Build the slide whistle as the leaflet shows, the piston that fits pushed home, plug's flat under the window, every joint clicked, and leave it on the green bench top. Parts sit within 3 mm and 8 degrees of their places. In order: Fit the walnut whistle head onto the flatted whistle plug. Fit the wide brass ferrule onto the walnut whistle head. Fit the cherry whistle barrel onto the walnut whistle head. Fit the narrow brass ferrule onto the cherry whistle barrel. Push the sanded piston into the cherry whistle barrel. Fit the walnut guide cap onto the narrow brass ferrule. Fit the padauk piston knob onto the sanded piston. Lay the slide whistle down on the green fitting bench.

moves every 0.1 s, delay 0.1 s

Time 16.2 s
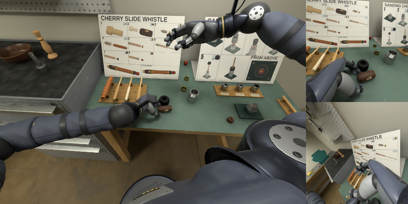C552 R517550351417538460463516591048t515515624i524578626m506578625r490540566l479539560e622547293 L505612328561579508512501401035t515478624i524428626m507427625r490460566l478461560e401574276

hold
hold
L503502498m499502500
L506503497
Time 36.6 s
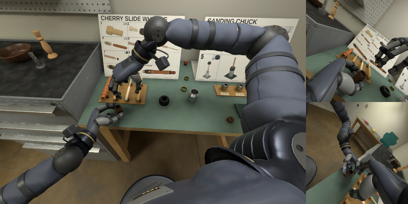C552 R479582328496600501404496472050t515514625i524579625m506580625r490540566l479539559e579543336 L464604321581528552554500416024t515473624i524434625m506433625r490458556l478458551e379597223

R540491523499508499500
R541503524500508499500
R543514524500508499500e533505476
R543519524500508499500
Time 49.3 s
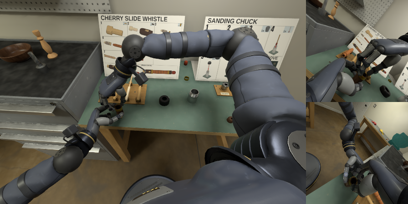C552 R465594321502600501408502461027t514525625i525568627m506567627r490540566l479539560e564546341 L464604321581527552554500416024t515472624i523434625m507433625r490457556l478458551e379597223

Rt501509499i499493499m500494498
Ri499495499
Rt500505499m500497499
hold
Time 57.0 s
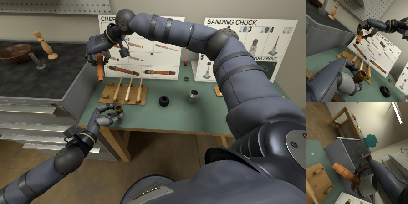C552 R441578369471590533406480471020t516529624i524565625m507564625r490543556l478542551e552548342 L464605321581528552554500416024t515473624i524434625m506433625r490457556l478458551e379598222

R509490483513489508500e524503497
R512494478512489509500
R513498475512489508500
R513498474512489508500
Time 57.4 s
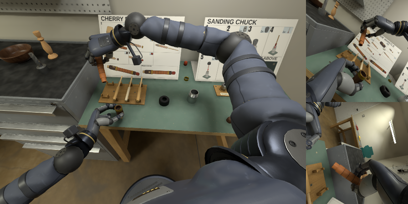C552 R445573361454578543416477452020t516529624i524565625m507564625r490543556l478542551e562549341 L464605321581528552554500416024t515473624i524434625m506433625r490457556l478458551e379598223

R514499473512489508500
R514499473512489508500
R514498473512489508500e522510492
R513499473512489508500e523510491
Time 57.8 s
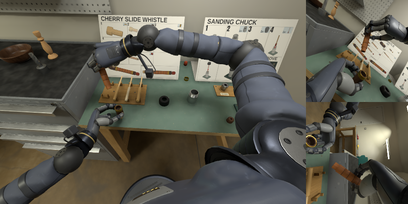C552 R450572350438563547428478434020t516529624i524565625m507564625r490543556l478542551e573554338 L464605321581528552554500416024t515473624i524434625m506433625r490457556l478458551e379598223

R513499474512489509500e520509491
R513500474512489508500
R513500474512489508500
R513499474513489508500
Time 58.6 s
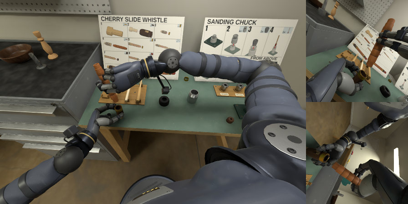C552 R460570327413528540457494410020t516529624i524565625m507564625r490543556l478542551e589566329 L464605321581528552554500416024t515473624i524434625m506433625r490457556l478458551e379598223

R506510488506494504500
R502514495
R499510499
R499504500501500500500
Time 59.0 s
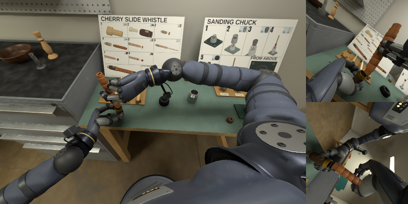C552 R462574322409521536463499407020t516529624i524565625m507564625r490543556l478542551e592572326 L464605321581528552554500416024t515473624i524434625m506433625r490457556l478458551e379598223

R500500500
R501499500500500500500
hold
R500500500
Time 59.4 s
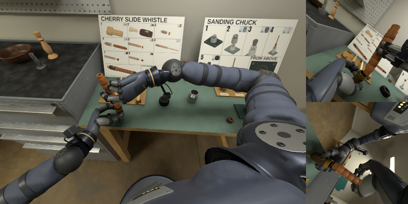C552 R462575323409520536463499407020t516529624i524565625m507564625r490543556l478542551e592573325 L464605321581528552554500416024t515473624i524434625m506433625r490457556l478458551e379598223

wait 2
R500503499502500501500
R501505499503500501500e502500498
R501505500e503500498
R500503500e501501499
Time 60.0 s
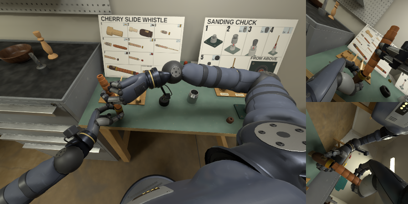C552 R462576322409519536463501407020t516529624i524565625m507564625r490543556l478542551e592573325 L464605321581528552554500416024t515473624i524434625m506433625r490457556l478458551e379598222

R499502500e499502500
R498501501e498501501
R498501501e498501501
R498500500501500501500e498501501
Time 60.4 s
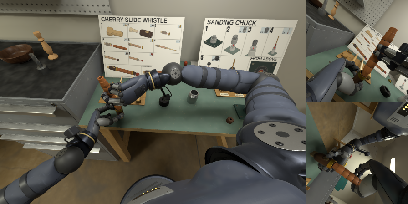C552 R462577323409519536463501407020t516529624i524565625m507564625r490543556l478542551e592574325 L464606321581528552554500416024t515473624i524434625m506433625r490457556l478458551e379598222

R501500499502500504500e502507496
R505501498502500507500
R507503497503500508500
R507503497503500508500 Lt501491497
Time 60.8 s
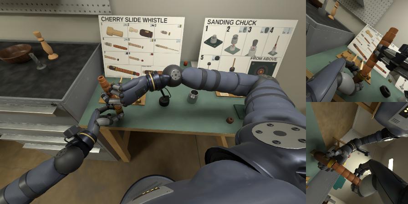C552 R463577322408513537463501407020t516529624i524565625m507564625r490543556l478542551e593577323 L464606321581528552554500416024t515473624i524434625m506433625r490457556l478458551e379598222

R504501498502500505500
R501500500501500502500
hold
hold
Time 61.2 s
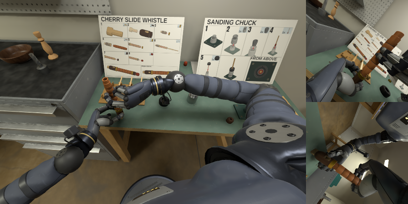C552 R464578322407505537463502407020t516529624i524565625m507564625r490543556l478542551e595582319 L464605321581528552554500416024t515473624i524434625m506433625r490457556l478458551e379598222

hold
R502501498502500503500
R504503497503500506500
R504505498502500505500
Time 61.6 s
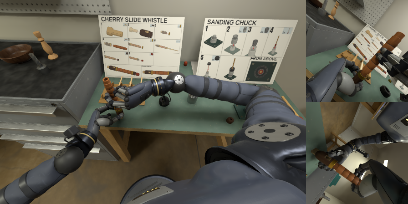C552 R465578321407501537463502407020t516529624i524565625m507564625r490543556l478542551e596583318 L464606321581528552554500416024t515473624i524434625m506433625r490457556l478458551e379598222

R502505499e500512492
R500505500e499510494
R499505500t499507498m499496498e499508495
R500503500e499505497
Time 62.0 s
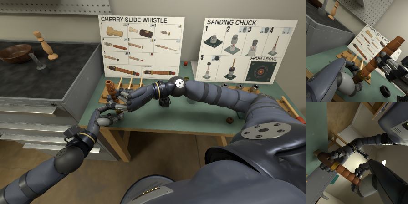C552 R466580321407498537463502407020t516529624i524565625m507564625r490543556l478542551e596589314 L464606321581528552554500416024t515473624i524434625m506433625r490457556l478458551e379598222

hold
hold
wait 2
Rt500504499i500498499m500498499
Rt501500500i500499500m500499500
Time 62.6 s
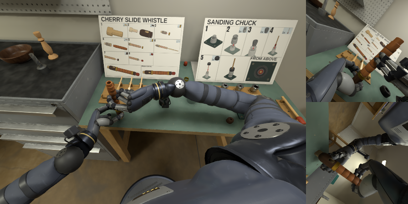C552 R466581321407498537463502407020t515529624i524564625m506564625r490543556l478542551e596590313 L464606321581528552554500416024t515473624i524434625m506433625r490457556l478458551e379598222

Rt500499500i500502500m500502500
Rt500497500i500503500m500503500
Ri500503500
Rm500503500
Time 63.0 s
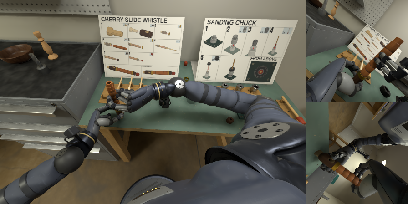C552 R466581321407498537463502407025t516526624i524567625m506566625r490543556l478542551e596590313 L464606321581528552554500416024t515473624i524434625m506433625r490457556l478458551e379598222

Ri500501500r500499502l500499501
Ri500501500r500498506l500498503
R506500497t500499500m500501500r500498504l500498505
R518500493500500499500r500499506l501499503
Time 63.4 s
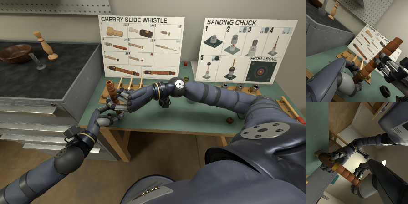C552 R466581321407498537463502407028t515525624i524568625m506569625r490541559l478541553e596590313 L464606321581528552554500416024t515473624i524434625m506433625r490457556l478458551e379598222

R523496491499499495500r500499505l502498503
R517489493497498489500r500499505l501498503
R509483496496498485500r500500502
R505482498496498482500r500500501l500500502
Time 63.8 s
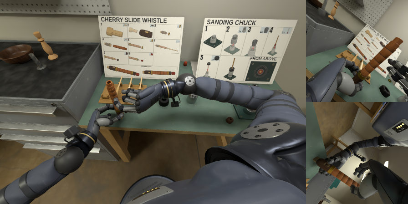C552 R473578318407509535465503406029t515525624i524569625m506569625r490540565l479538557e603582312 L464606321581528552554500416024t515473624i524434625m506433625r490457556l478458551e379598222

R504481499495498482500
R504481499495498481500
R503482499495498481500l500501501
R503482499495498481500
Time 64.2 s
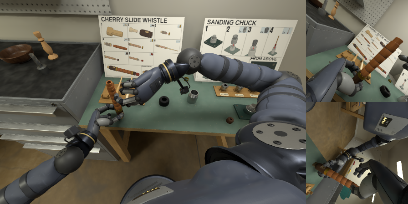C552 R475571317412537531469506405029t515525624i524569625m506569625r490540566l479538559e600569320 L464606321581528552554500416024t515473624i524434625m506433625r490457556l478458551e379598222

R502481499495498482500
R502481499495498482500
R502482499495498481500
R501483499495498481500
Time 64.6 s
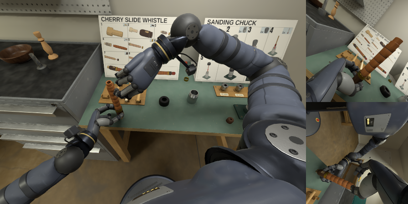C552 R477564316425561525474507404029t515525624i524569625m506569625r490540566l478539559e591562329 L464606321581528552554500416024t515473624i524434625m506433625r490457556l478458551e379598222

R499484500495498482500
R497486501495497482500
R494488502495497481500
R490491503496498481500
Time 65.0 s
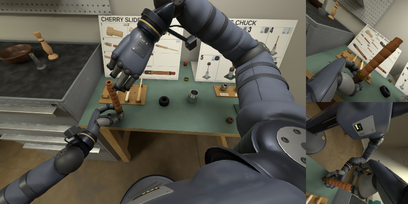C552 R477558316444581516480506402029t515525624i524569625m506569625r490540566l478539559e577554337 L464606321581528552554500416024t515473624i524434625m506433625r490457556l478458551e379598222

R486494504496498482500
R484496505495498482500
R483497506495498481500e459480504
R482497506496498481500
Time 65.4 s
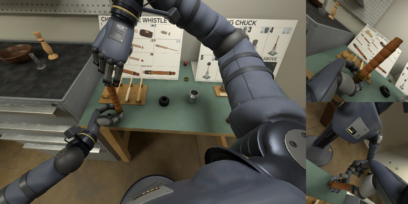C552 R472556318468594508484503401029t515525624i524569625m506569625r490540566l478539559e559547342 L464606321581528552554500416024t515473624i524434625m506433625r490457556l478458551e379598222

R482497506496498482500
R482498506496498483500
R486503505497498486500
R492508503499499492500
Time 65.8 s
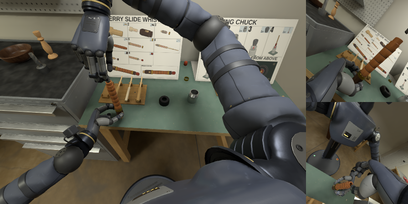C552 R466555321494600501488500401029t515525624i524569625m506569625r490540566l478539559e541539342 L464605321581528552554500416024t515473624i524434625m506433625r490457556l478458551e379598223

R497509501500500497500
R500505500
R500501500500500500500
hold
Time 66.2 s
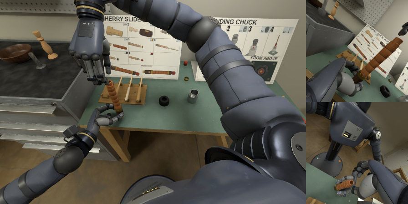C552 R465558321499600500488500401029t515525624i524569625m506569625r490540566l478539559e535539341 L464605321581528552554500416024t515473624i524434625m506433625r490457556l478458551e379598223

hold
hold
R501501500t500503500i500497500m500496500
R501504501t500510500i500489500m500488500
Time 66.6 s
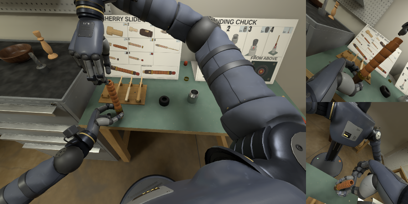C552 R465558321499600500488500401029t515525624i524569625m506569625r490540566l478539559e535539341 L464605321581528552554500416024t515473624i524434625m506433625r490457556l478458551e379598223

R500507502499500500500
R500510502t500509500i500495500m500495500
R500511502499500500500t500502500i500497500m500497500
R501511501t500502500
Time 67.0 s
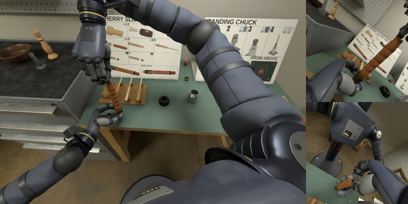C552 R465561322499600499488499401008t515535624i524559625m506559625r490540566l478539559e536541341 L464605321581528552554500416024t515473624i524434625m506433625r490457556l478458551e379598223

R501508501
R500507501500500499500t501506498i499497499m500497498r500500499l501500499
Rr500500497l501500498
R500507501l501500497
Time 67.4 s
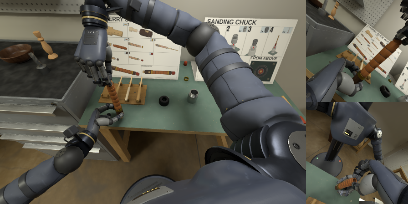C552 R465563322499600498488498401009t515534624i524559625m506558625r490540565l479539559e536543342 L464605321581528552554500416024t515472624i524434625m506433625r490457556l478458551e379598223

R500509501
R500511502m500497500r500501498
R500514502
R500514502e503505501 Lt501493498m500505498
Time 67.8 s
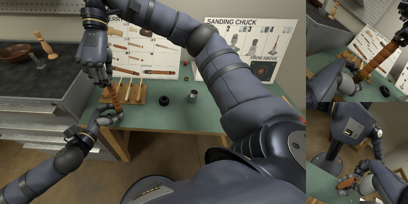C552 R465565323500600498488498401010t515533624i524560626m506557625r490540562l479539556e536544342 L464605321581528552554500416024t515472624i524433625m506433625r490457556l478458551e379598223

R500514501t502510497i499495498m500499500r500501499l500501499e503503501
R501516502t501511497i499495498m500497500r500501498
R501515503500500499500t502513497l500501498
R500513503t502515496i499495499r500500498
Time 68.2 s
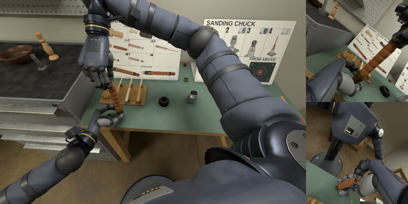C552 R465567323499600498489498401011t514530624i524557625m506555621r490542561l479540555e537546343 L464606321581528552554500416024t515472623i524433625m506432625r490457556l478458551e379598223

R500506502t502517496m500497502l500500498
R500499502t502518495i499495498r500501498
R500498501t502518494i498494497m500496500l500501498
Rt502518494i498492497m500494498r500501498
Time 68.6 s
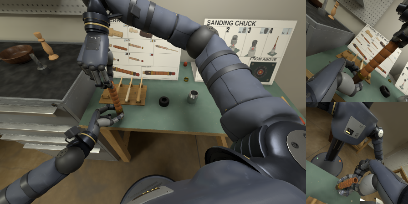C552 R465566322499600498489498401010t514532625i524558625m506556623r490542558l478540553e537545342 L464606321581527552554500416024t515472623i524433625m506433625r490457556l478458551e379598222

hold
Rt502519494i498490497m499493497l500500499
hold
hold
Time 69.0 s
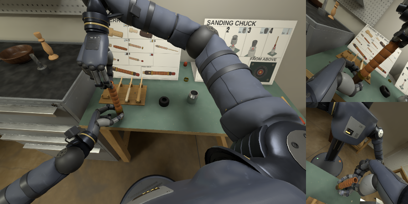C552 R465566322500600498489498401010t514532624i524558625m506556623r490542557l478541552e537545342 L464606321581528552554500416024t515473623i524433625m506433625r490457556l478458551e379598222

Rm500492497r500501499 Lt501496500i500502500m500503499
Lt500499500i500500501m500500501
Lt500501500i500498500m500498500
Lt500503500i500497500m500497500
Lt500504499i500496499m500496499
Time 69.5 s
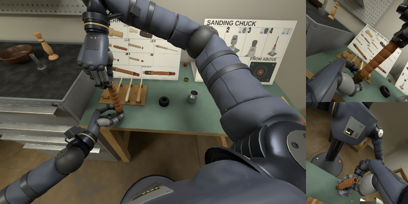C552 R465566322500600498489498401009t514532625i524558625m505555623r490543556l478541551e537545342 L464606321581528552554500416027t515474624i524432626m507432625r490457556l478458551e379598222

Lt500503500
Rt502513496i499494498m500495498 Lt500503500i500497500m500497500r500502503l500502504
Lt500503501r500501503l500501503
Lr500502506l501502505
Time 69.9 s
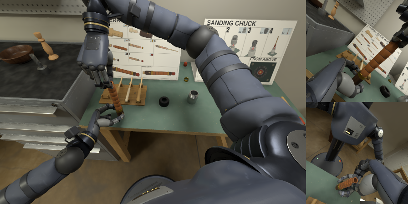C552 R465566322500600498489498401010t514532625i524558625m505555623r490543556l478541551e537545342 L464606321581528552554500416034t515477624i524428625m507428624r490457557l478459551e379598222

Li500499500l500501502
L500498500
L500494500r500500502l500500502
L500486501r500500502
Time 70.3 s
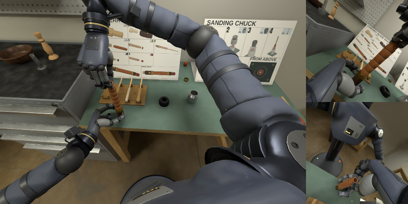C552 R465566322500600498489498401010t515532625i524558626m506555623r490543556l478541551e537545342 L464606321581528552554500416038t515480624i524427625m507427625r490459562l478461555e379598222

L500477501499500501500r500500502
L500472501r500500502l501500502
L499471502498501501500e490480516
L499475502e491481514
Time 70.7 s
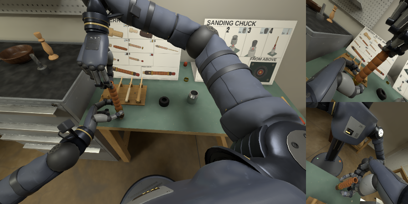C552 R465566322500600498489498401010t515532625i524558626m506555623r490543556l478541551e537545342 L464597321580529552554499416038t515480624i524427625m507427625r490459565l478461558e377594226

L500483501l500500501e494487509
L500491500
Rt500512496m500494497
hold
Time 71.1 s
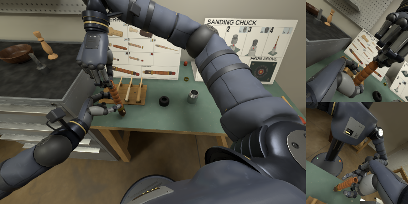C552 R465566322500600498489498401010t515532624i524559626m506555623r490543556l478541551e537545342 L464589321581530551554498416038t515480624i524427625m507427625r490459566l479461559e374587230

L500500500
hold
R500500500
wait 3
L501500501501500499500t500492500i500508500m500507500
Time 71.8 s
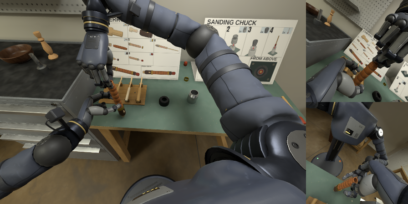C552 R465566322500600498489498401010t515532624i524559626m506555623r490543556l478541551e536545342 L464589321581530551554498416038t515480624i524427625m507427625r490459566l479461559e374587230

L502500502503500499500t500498500i499500500m500500501
L502500502504500498500t500493499i499502500m500502500r500500499l500500499
L502500502503500498500t500496500i500504500m500505500r500501500l500501500
L502500501502500499500i501504500m500505500
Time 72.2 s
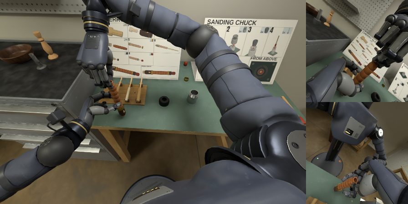C552 R465566322500600498489498401010t515532624i524559626m506555623r490543556l478541551e536545342 L464589322581526552554501416030t515474624i523429625m507429625r490459565l478461559e375589229

Lt500497500i500504500m500505500r500500501l500500501
Lt500502500i500504500m500504500
Lt500498500i500501500m500501500
Lt501493498i500502499m500502498r500500498l501500498
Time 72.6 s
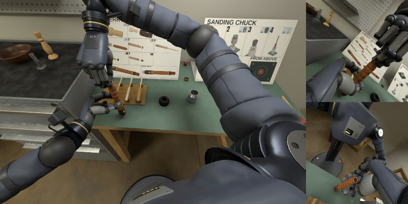C552 R465566322500600498489498401010t515532624i524559626m506555623r490543556l478541551e536545342 L465589323581525552554501416023t515473624i524435625m507435626r490460566l478461560e376591229

L500500500t501489498i499502499m499503498r500500497
Lt501491498i499503499m499504498r500500497l501499497
Li499504499m500505499r500500497
Lr500500497l501500497
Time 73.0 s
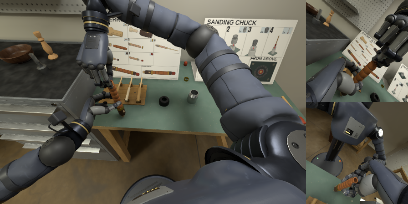C552 R465566322500600498489498401010t514532624i524558626m506555623r490543556l478541551e536545342 L465589323582525552554501416021t515471624i523435625m506435625r490460563l479460557e376591229

Lt500492498r500500497l500500498
Lr500500497l500500498
Lr500500497l500500498
hold
